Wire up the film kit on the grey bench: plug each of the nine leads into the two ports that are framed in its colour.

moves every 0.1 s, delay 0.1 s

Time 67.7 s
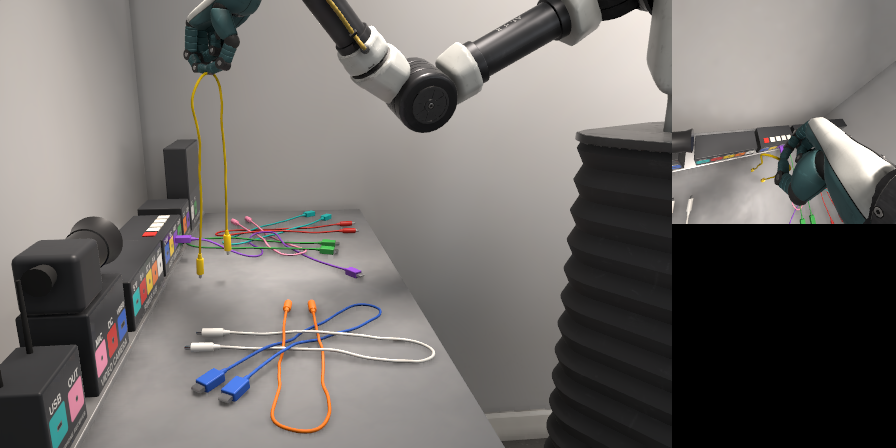C516 R453504455492599489417500556000t518539607i519551609m507545563r490543556l478542551e535509466

R518527502498500501500
R525526502498500502500
R531526503498500502500
R535526503498500501500
R537525503498500501500t502519487i504481485
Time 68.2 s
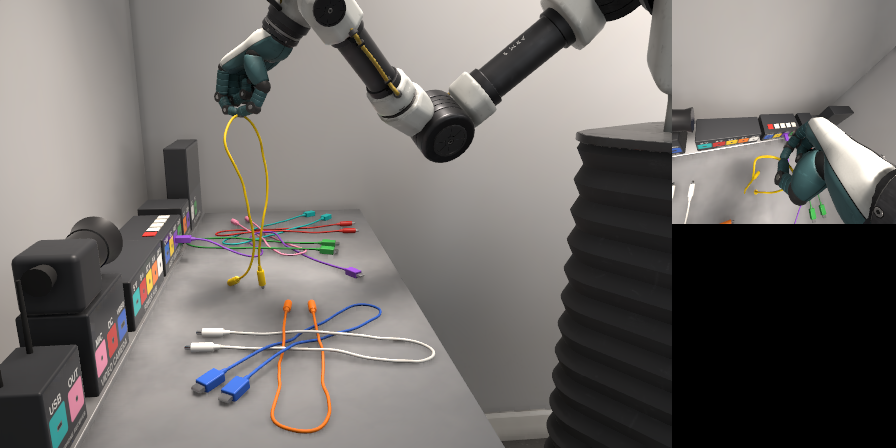C516 R466519457489598485417499556000t518539607i519551609m507545563r490543556l478542551e546522481

R537525503498500501500t503522484i505479482
R537526503498500501500t504525481i506477479
R536525503498500501500t505527477i507474475
R537526503498500501500
R536525503497500501500t504524482i506477480m500500499
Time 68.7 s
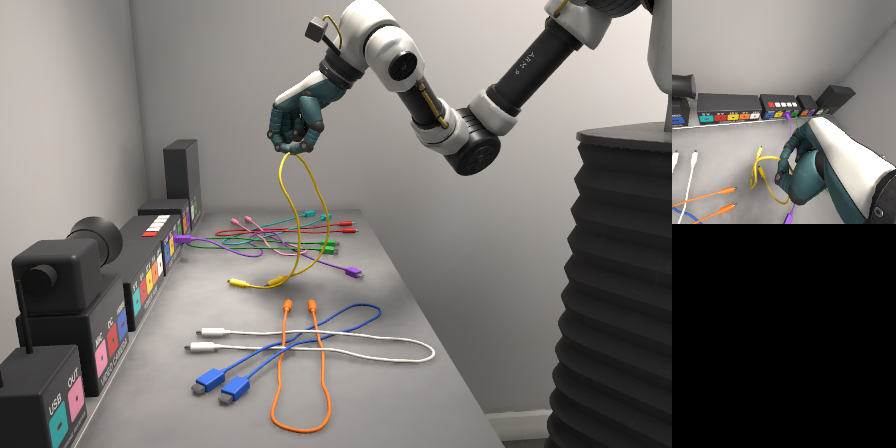C516 R486533459487597482417499556000t518539607i519551609m507545563r490543556l478542551e563530499

R535527503t503520486i505480484r500501499l500500499
R532528502498500501500t502517488i504483486
R528530501497500501500i504483486
R525531501497500501500r500499500l501500501
R523532501498500501500m500500501
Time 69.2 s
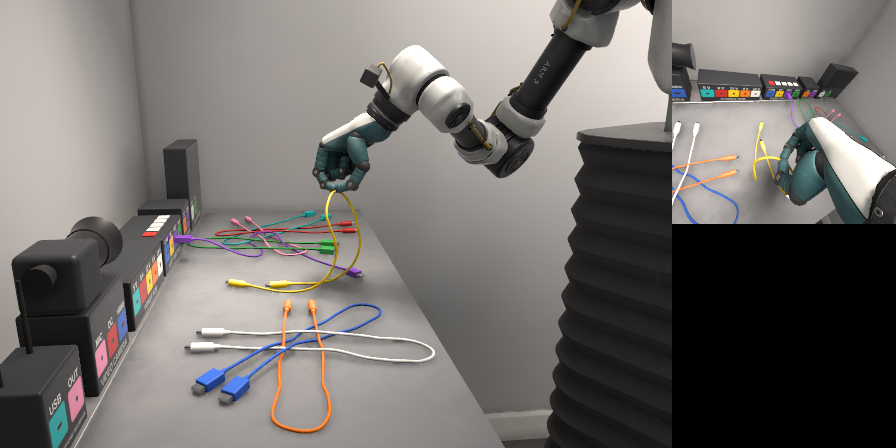C516 R502550460485596477417500556000t518539607i519551609m507545562r490544555l478542550e584533510

R522532501498500502500
R522533501498500502500
R522533501497500502500
R523533501497499502500
R522533501498500502500r499500500
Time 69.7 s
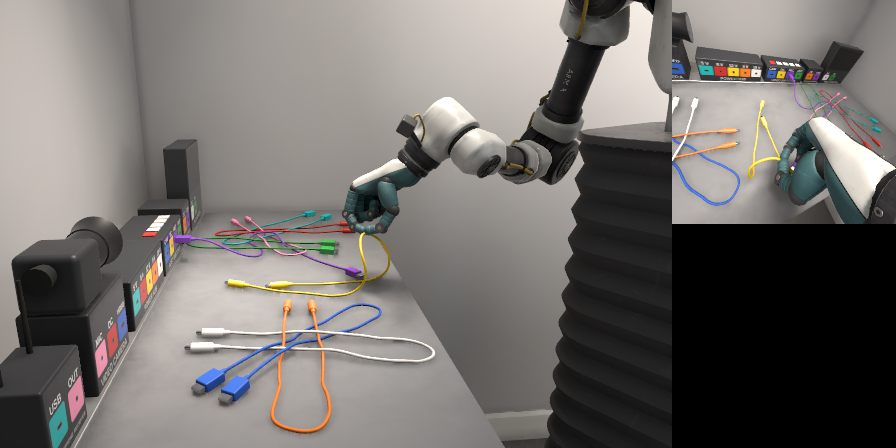C516 R514568461481594473417500556000t518539607i519551609m507545563r490543555l478542551e606536510

R522533501498500501500
R521531501497500501500
R518527501498500501500
R515523501499500501500
R511518500l500499500
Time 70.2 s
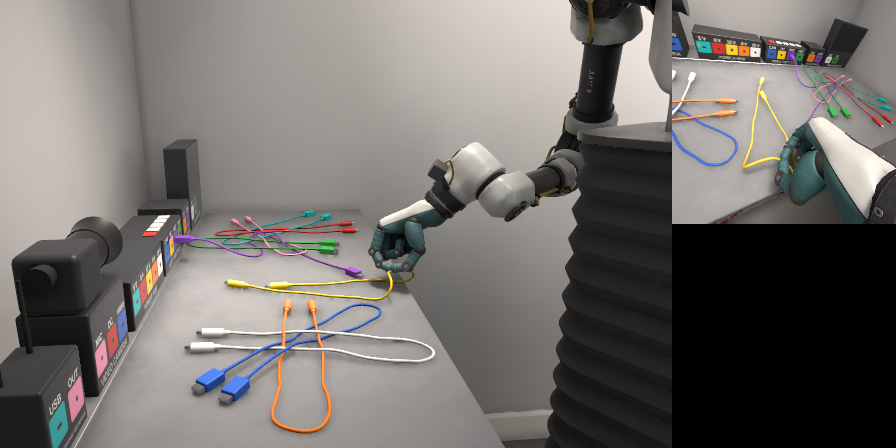C516 R524583462479593469417500556000t518539607i519551609m507545563r489543555l478542551e622536507

R508514500
R505509500
R504505499
R502502499
hold
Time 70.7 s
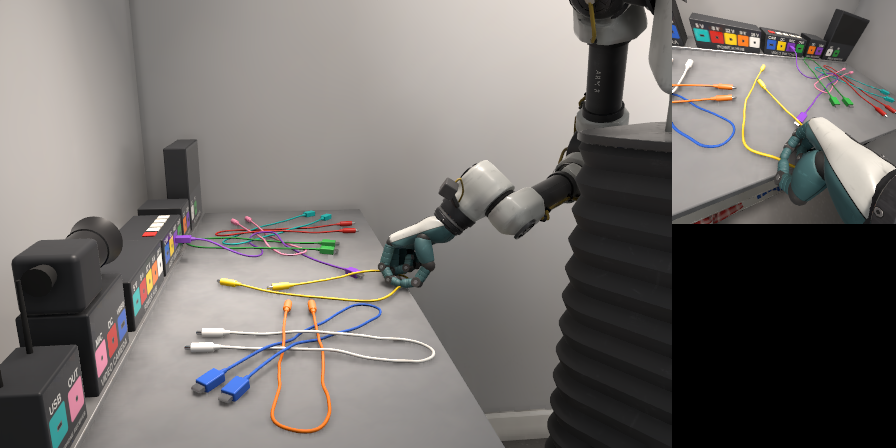C516 R527589463479593469417500556000t518539607i519551609m507545563r489543555l478542551e626536506

hold
hold
hold
R499499498
R498500497
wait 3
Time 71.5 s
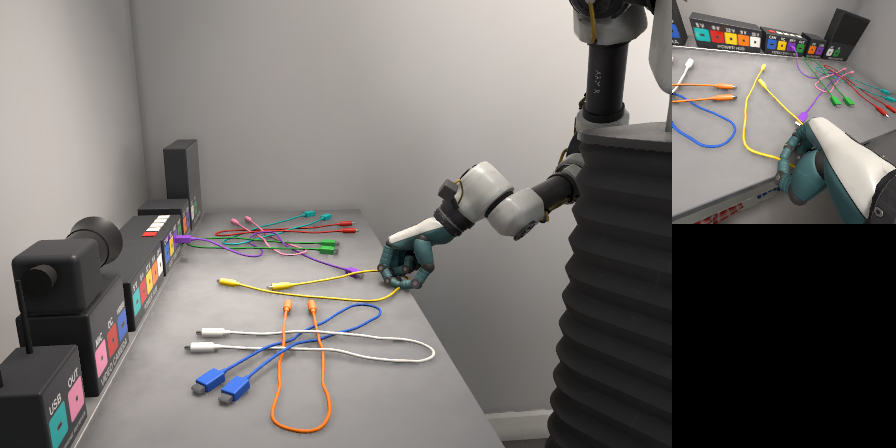C516 R526589462479593469417500556000t518539607i519551609m507545563r489543555l478542551e625536505

hold
Rt502518487i504482485
Rt503519487
Rt503520486i505481484
Ri505480483
Rt503521485
Rt503519486i505481484r500500501
Rt501510492i502492491m500498503r500499502l501500502
Rt500497498i499507498m499498509r501498506l502497504
Rt499490499i498514499m499499507r500498509l501499506
Rt499487501i497515500m500500506l500499504
Rt500490502i499510501m500500505l500500502
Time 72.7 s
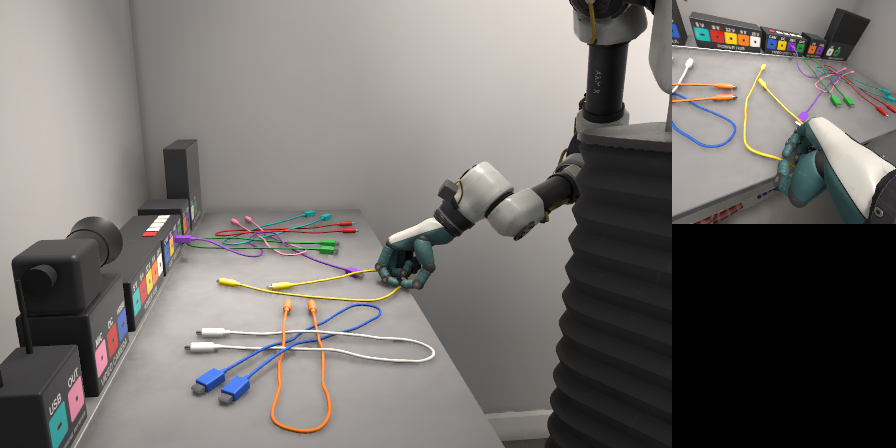C516 R526589462479593469417500556007t517531606i518563607m506543570r490540564l478540556e626536505

Rt500497500m500499503r500500502l500500502
Ri500499500m500500502
R500498499t500501500i500499500
R500496499m500501501l501500501
R500493499
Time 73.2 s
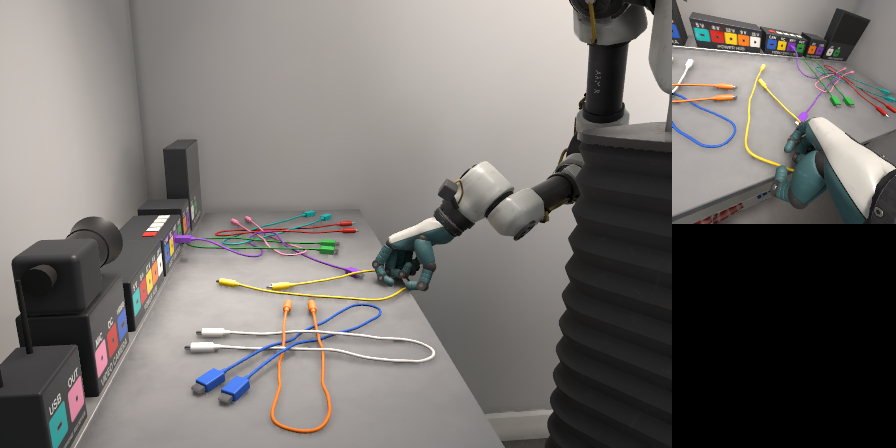C516 R526588462479593469417500556011t517528606i518566608m506543574r490540566l478540558e626536505

R500488499
R497482500500503500500l500499501
R491476502499508500500
R482473506499516501500
R471474510499526501500
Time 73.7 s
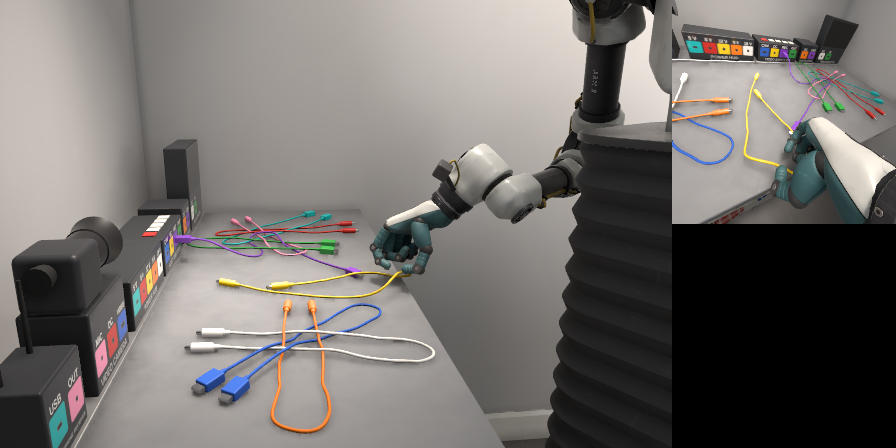C516 R523579464475592471425500566011t517528607i518566608m506544574r490540566l478539559e621537506

R463479513499534502500
R459484515499539502500
R457488516499540503500
R456489516500540503500
R457489516500540503500
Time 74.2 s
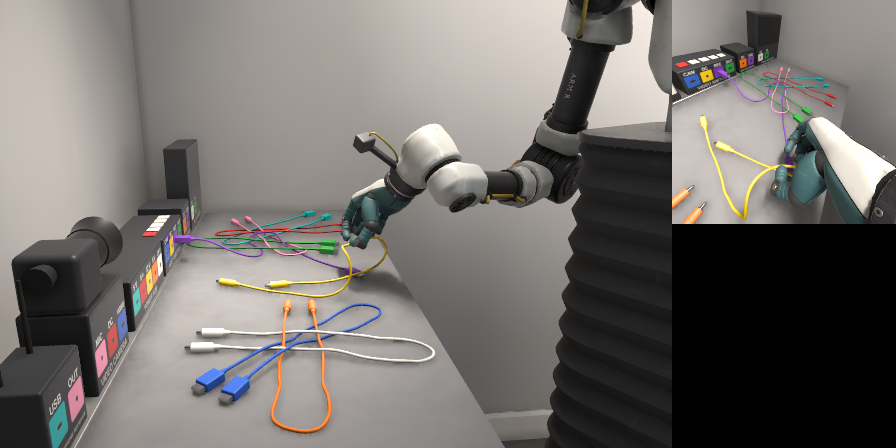C516 R500571474457590492484501599011t517529607i518566608m506544574r490540566l478539559e593543492

R459488515501539503500
R464489513501534502500
R474490509501524501500
R486493505500514501500
R495495503500507501500
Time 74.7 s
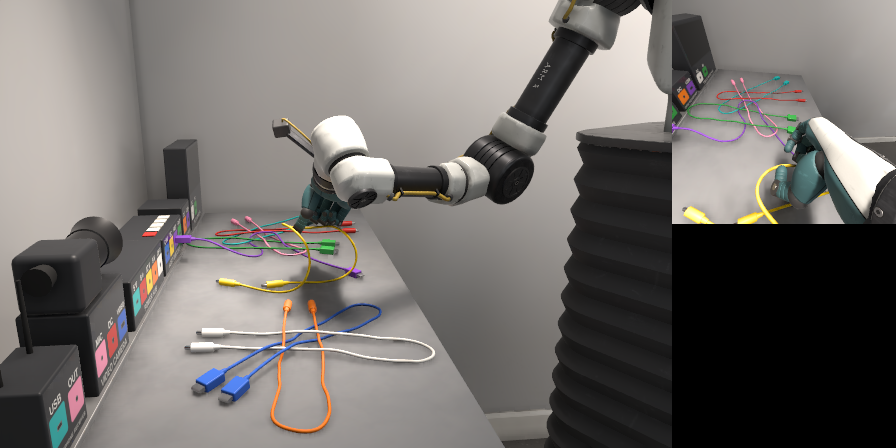C516 R483566481457589516536500593011t517529607i518566608m506544574r490540566l478539559e568538479

R500498501
hold
hold
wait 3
R502498500
hold
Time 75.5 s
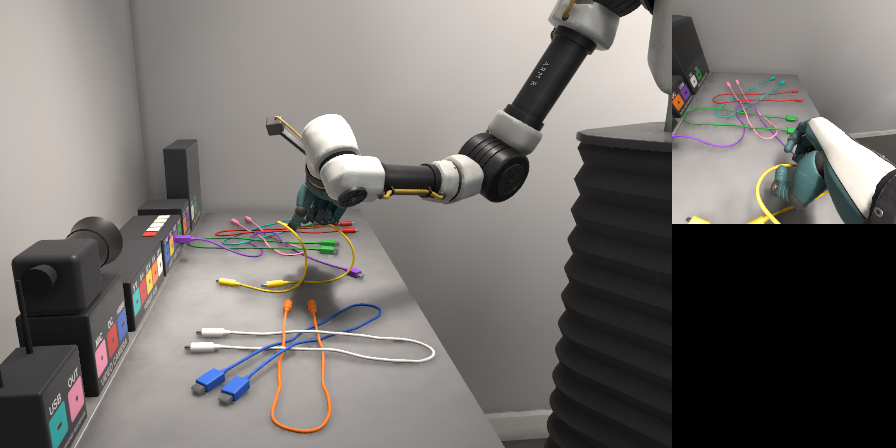C516 R483566481457588517538500593011t517529607i518566608m506544574r490540566l478539559e567538478

hold
hold
B502500500
B508501500
B519502500
B529502500
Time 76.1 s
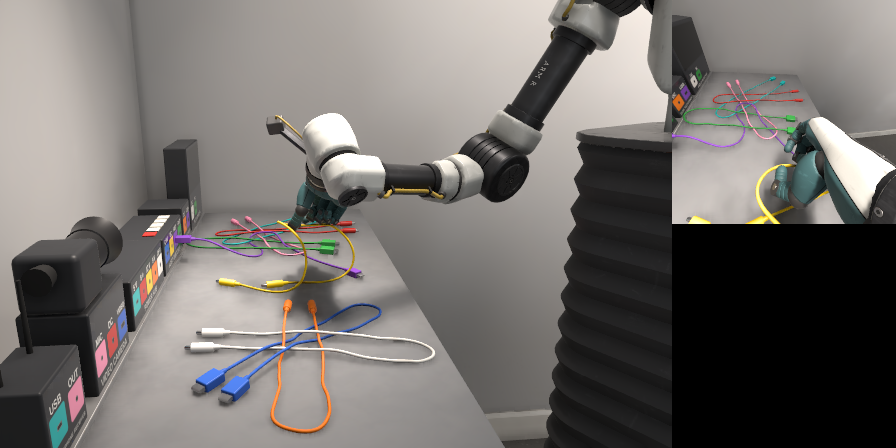C516 R482566480456588517537501593011t517529607i518566608m506544574r490540566l478539559e565538476

B537503500
B541503500
B540503500
B536503501
B529502501
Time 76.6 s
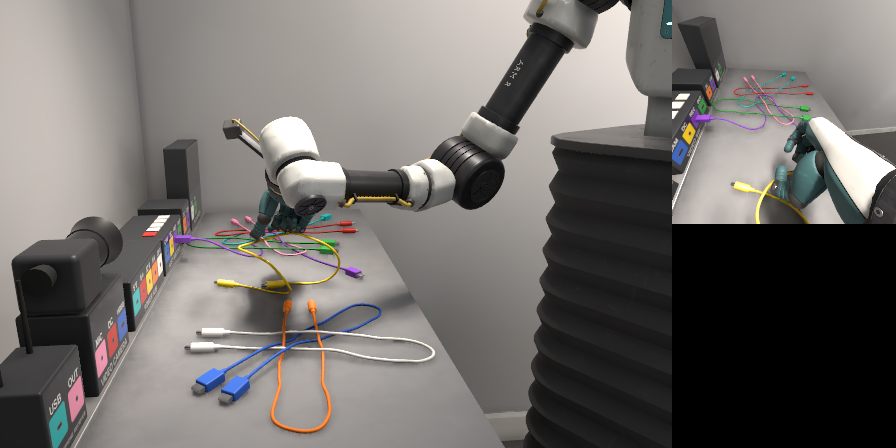C516 R466566465457589517537500593011t517529607i518566608m506544574r490540566l478539559e549538462

B519501500
B508501500
hold
hold
hold
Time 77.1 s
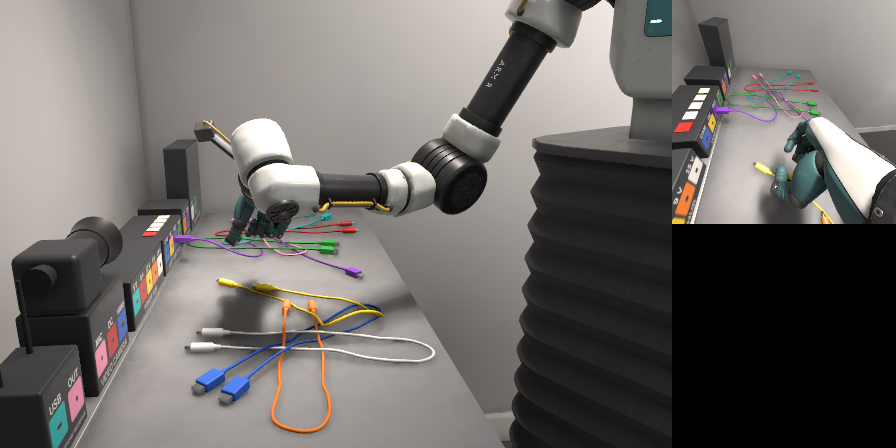C516 R461566461456588517537500593011t517529607i518566608m506544574r490540566l478539559e545538459

hold
hold
hold
hold
hold
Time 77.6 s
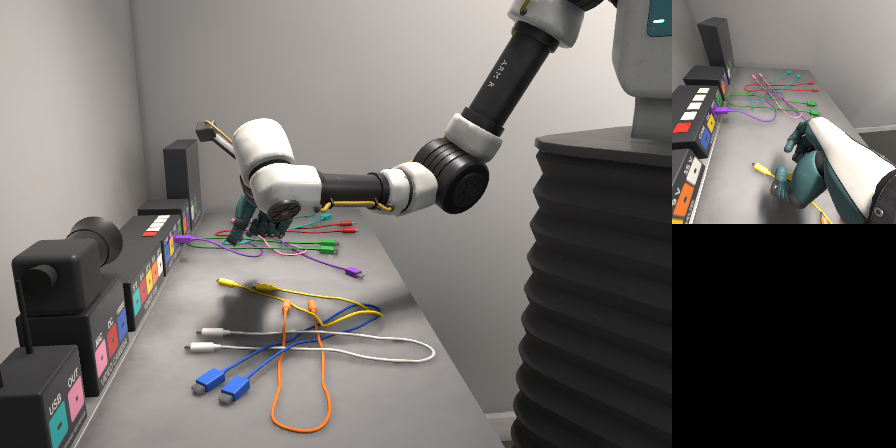C516 R461566461457588517537500593011t517529607i518566608m506544574r490540566l478539559e545538458

R501504500
R500511500
R500520501
R499525501
R500522501
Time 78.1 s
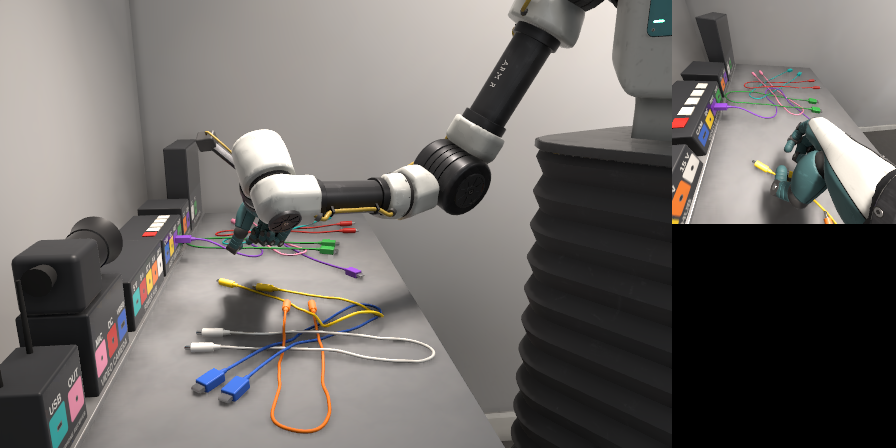C516 R461573461457588517537500593011t517529607i518566608m506544574r490540566l478539559e546539457

R500514500
R501506500
R501501500
hold
hold
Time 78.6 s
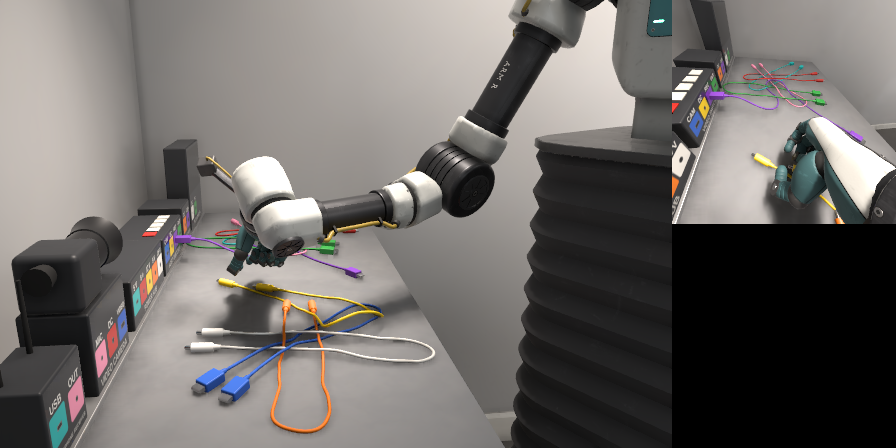C516 R460579462457588517537500593011t517529607i518566608m506544574r490540566l478539559e547539457

hold
hold
R500497499
hold
hold
R501498500
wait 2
R496502502500503500500t500498500i500502500
R491506505501506500500
